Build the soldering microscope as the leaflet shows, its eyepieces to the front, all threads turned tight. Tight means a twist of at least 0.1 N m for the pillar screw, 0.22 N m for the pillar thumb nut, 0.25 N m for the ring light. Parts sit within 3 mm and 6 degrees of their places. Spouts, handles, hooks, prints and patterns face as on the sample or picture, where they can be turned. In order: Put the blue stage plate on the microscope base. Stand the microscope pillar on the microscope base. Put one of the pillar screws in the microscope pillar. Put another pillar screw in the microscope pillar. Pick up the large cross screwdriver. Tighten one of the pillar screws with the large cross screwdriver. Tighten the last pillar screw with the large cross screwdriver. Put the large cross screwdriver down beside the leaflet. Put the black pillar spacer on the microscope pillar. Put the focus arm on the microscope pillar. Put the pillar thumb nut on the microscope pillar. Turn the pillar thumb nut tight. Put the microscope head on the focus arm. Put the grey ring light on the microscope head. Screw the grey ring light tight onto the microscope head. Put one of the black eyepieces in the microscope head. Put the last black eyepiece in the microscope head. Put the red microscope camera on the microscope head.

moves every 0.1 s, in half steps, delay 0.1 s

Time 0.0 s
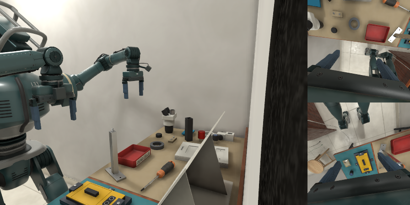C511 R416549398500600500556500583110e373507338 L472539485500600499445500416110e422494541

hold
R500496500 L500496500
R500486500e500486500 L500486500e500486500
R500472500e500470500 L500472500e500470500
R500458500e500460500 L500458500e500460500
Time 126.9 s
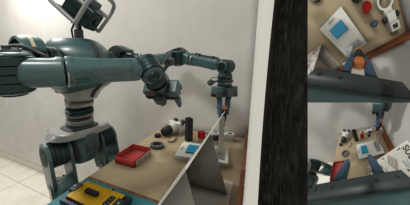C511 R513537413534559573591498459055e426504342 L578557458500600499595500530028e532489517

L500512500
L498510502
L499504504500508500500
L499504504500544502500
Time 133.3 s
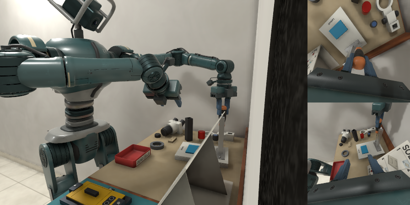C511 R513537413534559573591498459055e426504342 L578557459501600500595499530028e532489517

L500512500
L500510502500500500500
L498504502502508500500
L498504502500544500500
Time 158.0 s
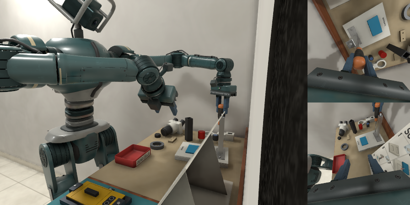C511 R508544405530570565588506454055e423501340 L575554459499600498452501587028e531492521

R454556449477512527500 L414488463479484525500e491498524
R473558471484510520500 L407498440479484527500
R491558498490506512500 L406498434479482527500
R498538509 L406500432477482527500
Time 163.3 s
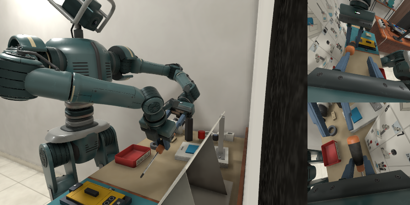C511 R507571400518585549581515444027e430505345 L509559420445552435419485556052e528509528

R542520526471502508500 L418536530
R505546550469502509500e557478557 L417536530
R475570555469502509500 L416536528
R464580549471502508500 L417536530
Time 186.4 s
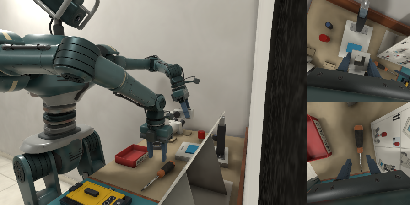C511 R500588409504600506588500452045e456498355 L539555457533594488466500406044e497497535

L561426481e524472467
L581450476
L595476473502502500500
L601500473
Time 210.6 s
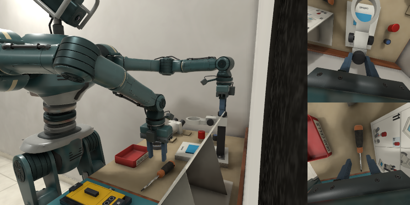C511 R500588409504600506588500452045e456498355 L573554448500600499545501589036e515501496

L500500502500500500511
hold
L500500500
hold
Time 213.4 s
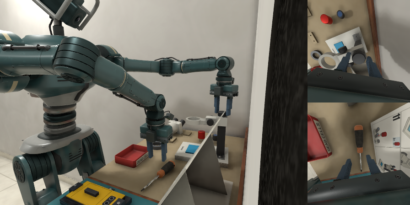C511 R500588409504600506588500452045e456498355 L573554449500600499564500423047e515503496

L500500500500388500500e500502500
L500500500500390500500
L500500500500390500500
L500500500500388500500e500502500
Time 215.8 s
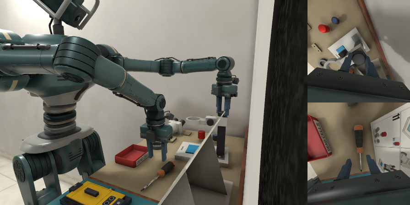C511 R500588409504600506588500452045e456498355 L573554449500600500526500403036e515503496

L498500500498612500500e500496504
L498500500498610500500
L498500502498610502500
L500500502498612502500e500496500
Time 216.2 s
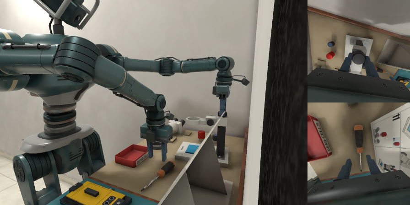C511 R500588409504600506588500452045e456498355 L573554448500600500447500415036e515502496

L500500502498610502500
L500500502500612502500
L500500502500612502500
L500500502500610502500e500494500
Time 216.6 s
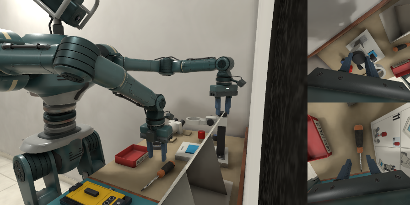C511 R500588409504600506588500452045e456498355 L573554448501600500402500481036e515502496

L500500502500610502500
L500500502500612502500
L500500502500610502500
L500500502500610502500
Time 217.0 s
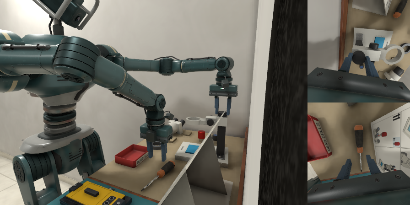C511 R500588409504600506588500452045e456498355 L573554448500600499419501559036e515502497

L500500502500610502500e500494498
L500500502502610500500
L500500502502610500500
L500500502500612500500
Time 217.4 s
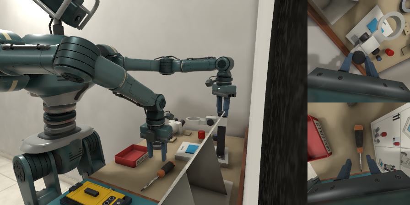C511 R500588409504600506588500452045e456498355 L573554448500600499486501599036e515501497

L500500502500606500500
L500500502500568500500e502496498
hold
hold
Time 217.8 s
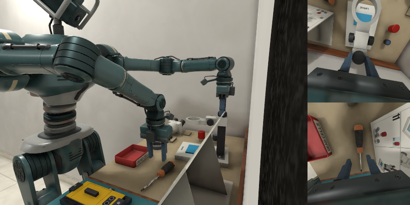C511 R500588409504600506588500452045e456498355 L573554448500600499545501589036e515501496

hold
L500500500500500500511
hold
hold
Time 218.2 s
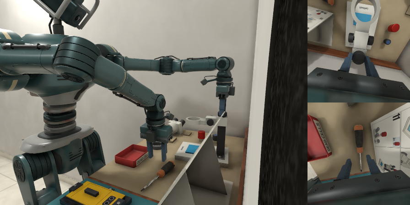C511 R500588409504600506588500452045e456498355 L573554449500600499545501589041e515501496

L500500500
L500500500500492500500
L500500500500454500500
L500500500500414500500
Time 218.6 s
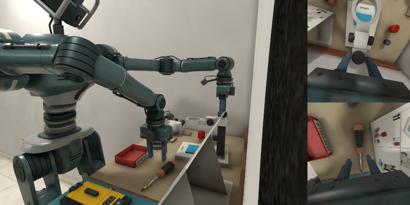C511 R500588409504600506588500452045e456498355 L573554449500600499540501592047e515501496

L500500500502394500500e500500498
L500500500502390500500
L500500498500388500500
L500500500500390500500e500496502
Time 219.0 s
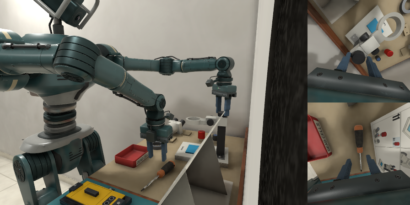C511 R500588409504600506588500452045e456498355 L573554449500600500465500594047e515501496

L500500500500388500500
L502500500500388500500
L500500500500390500500
L500502500502388500500
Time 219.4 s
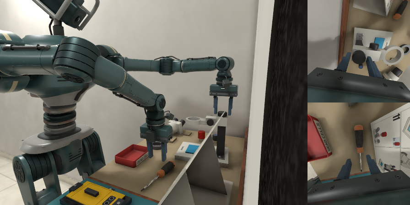C511 R500588409504600506588500452045e456498355 L573554449500600499408500538047e515501496

L500500500502388500500e500496498
L500500500500388500500
L500498500500388500500
L500500500500388500500
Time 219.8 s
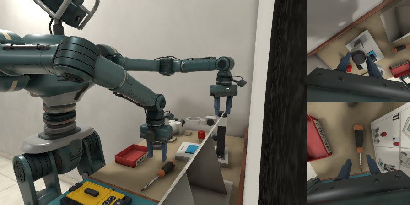C511 R500588409504600506588500452045e456498355 L573554449500600500409500459047e515501496

L500500500500388500500
L500500500500388500500
L500500500500390500500e500500500
L500500500500390500500
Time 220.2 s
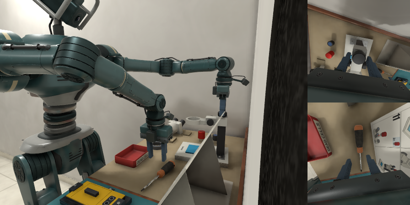C511 R500588409504600506588500452045e456498355 L573554449500600500469500405047e515503496

L500500500500390500500
L500502500500390500500e500502500
L500500500500390500500
L500498500500390500500
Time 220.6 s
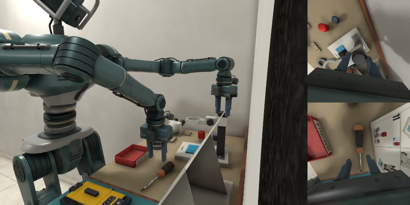C511 R500588409504600506588500452045e456498355 L573555449500600500548500412047e515503496

L498500500500390500500e502500500
L500500500500390500500
L500500500500388500500
L500500500500390500500
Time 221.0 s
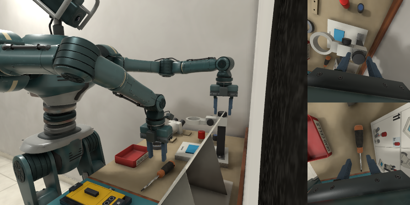C511 R500588409504600506588500452045e456498355 L573554449500600499597500474047e515503496

L500500500500390500500e502498500
L500500500500398500500
L500500500502432500500
L500500500
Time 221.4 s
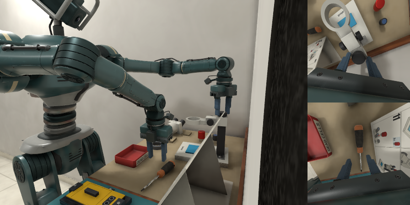C511 R500588409504600506588500452045e456498355 L573554449500600499588500547047e515504496

L500500500500496500500
L500500500500500500460
L500500500500500500460
L500500500500502500460
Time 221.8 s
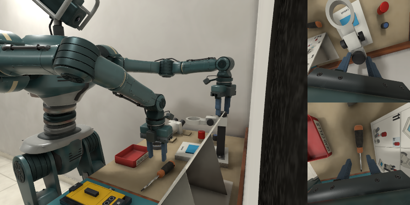C511 R500588409504600506588500452045e456498355 L573554449500600500585500552040e515504496

L500500500500502500462
L500500500500508500500
L500500500500544500500
L500500500498586500500
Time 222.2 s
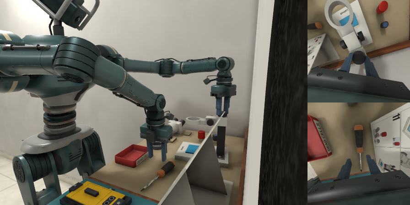C511 R500588409504600506588500452045e456498355 L573554449500600500588500547035e515504496

L500500500498608500500
L500500500498612500500e500494502
L500500500500612500500
L500500500500610500500
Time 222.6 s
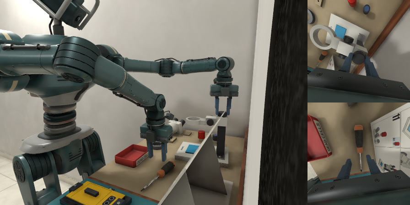C511 R500588409504600506588500452045e456498355 L573554449500600500596500472035e515504496

L500500500498612500500
L500500500498610500500
L500500500500610500500e500492502
L498500500500610500500
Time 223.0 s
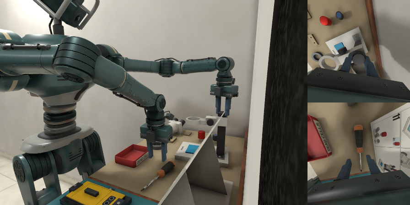C511 R500588409504600506588500452045e456498355 L573555449500600500545500411035e515504496

L498500500500612500500
L498500500500610502500
L498500502500610502500
L498500502500612500500e500492504
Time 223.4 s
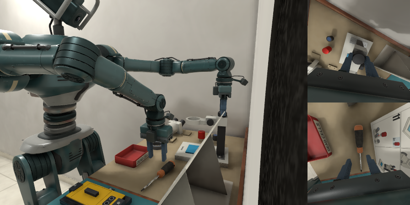C511 R500588409504600506588500452045e456498355 L573555448500600500466500406035e515503496

L498500502500610500500
L498500502500610502500
L500500502500612502500
L500500502500612502500
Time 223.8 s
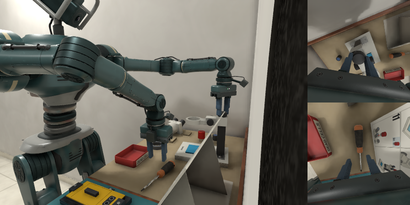C511 R500588409504600506588500452045e456498355 L573555448500600500408500461035e515502496

L500500502500612502500
L500500502500610502500e498492502
L500500502500610502500
L500500502500610502500
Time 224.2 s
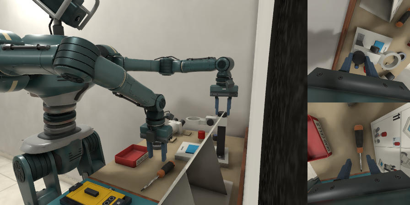C511 R500588409504600506588500452045e456498355 L573555448500600500408500540035e515502496

L500500502500612502500
L500500502500612502500
L500500502500612502500e500494498
L500500502500610500500
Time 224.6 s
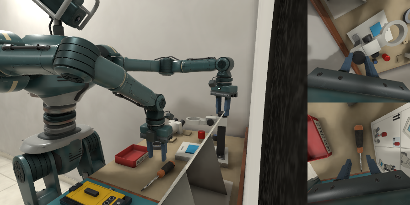C511 R500588409504600506588500452045e456498355 L573555448500600499467501595035e515502496

L502500502500610500500
L502500502500604500500
L502500502500566500500
hold
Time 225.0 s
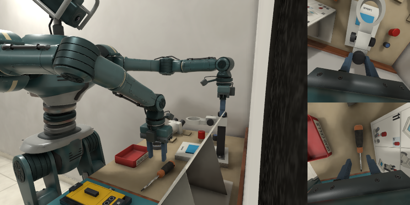C511 R500588409504600506588500452045e456498355 L573555449500600500541500591035e515501496

L500500500500504500500
hold
hold
L502500500500500500513
hold
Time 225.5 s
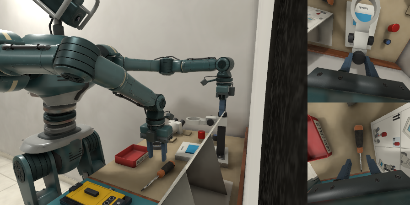C511 R500588409504600506588500452045e456498355 L573555449500600500546500589035e515501496

L500500500
hold
L500500500500492500500
L500500500500456500500e500496500
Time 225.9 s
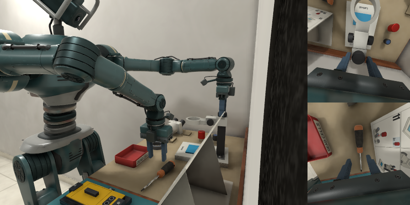C511 R500588409504600506588500452045e456498355 L573555449500600500546500589048e515501496

L500500500500418500500
L500500500500398500500
L500500500500394500500
L500500500502394500500e500496500
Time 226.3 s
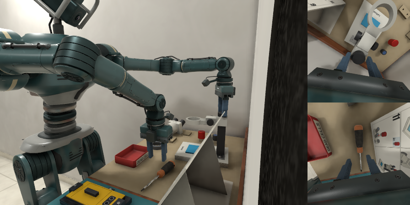C511 R500588409504600506588500452045e456498355 L573555449500600499497501600048e515501496

L500500500502394500500
L500498500500394500500
L500500500500392500500
L500502500500394500500
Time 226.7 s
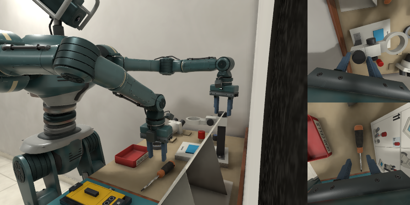C511 R500588409504600506588500452045e456498355 L573554448500600500427500569048e515501496

L500500500500394500500e500500500
L500500500500394500500
L500500500500394500500
L500502500500394500500e500500500
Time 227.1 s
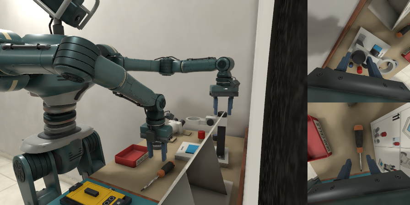C511 R500588409504600506588500452045e456498355 L573555449500600500400500498048e515502496

L500500500500392500500
L500498500500392500500
L498500500500394500500
L500500500500394500500e502498500
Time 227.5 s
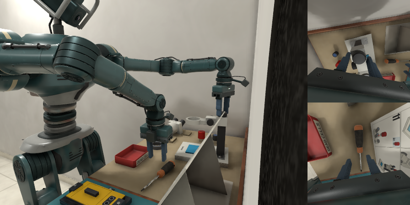C511 R500588409504600506588500452045e456498355 L573555449500600499431500428048e515502496

L500500500500394500500
L500498500500394500500
L500500500500394500500
L500502500500394500500
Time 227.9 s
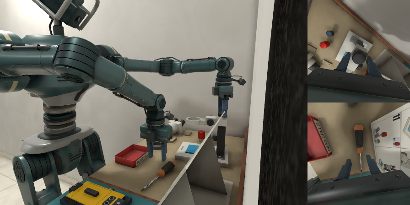C511 R500588409504600506588500452045e456498355 L573555449500600500502500400048e515503496

L500502500500394502500e500498498
L500500500500394500500
L500498500500392500500
L500500500500392500500
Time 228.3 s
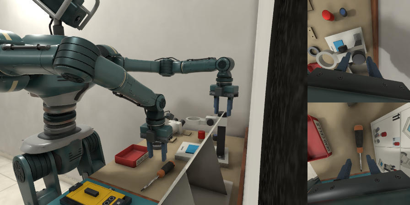C511 R500588409504600506588500452045e456498355 L573555449500600500572500430048e515503496

L500500500500402500500
L500500500500438500500
hold
hold
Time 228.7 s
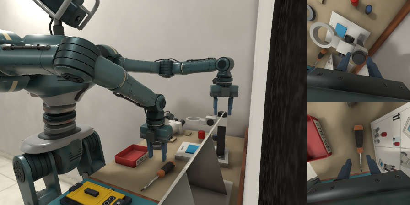C511 R500588409504600506588500452045e456498355 L573555449500600499599500489048e515504496

L500500500500500500460
L500500500500500500460
L500500500500500500460
L500500500500500500490
